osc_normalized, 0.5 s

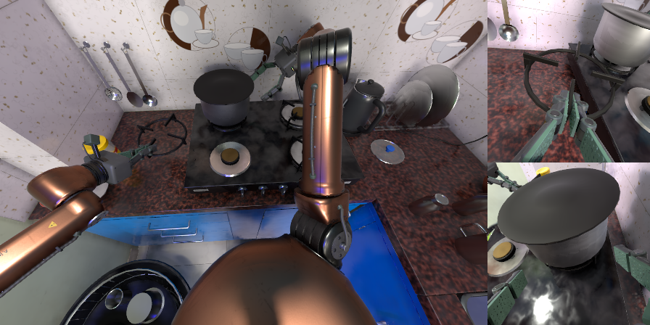R 582 -585 224, 43 66 -61, 84 -55 0, 138. L 682 -120 181, 34 -79 -51, -92 -39 -1, 4. Camera 181 -53 668, 37 -41 -83, -75 -66 0

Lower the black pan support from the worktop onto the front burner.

[0.000, 0.000, 0.000, 0.000, 0.000, 0.000, -1.00, -0.650, -0.311, -0.007, -0.020, -0.007, -0.029, 1.00]
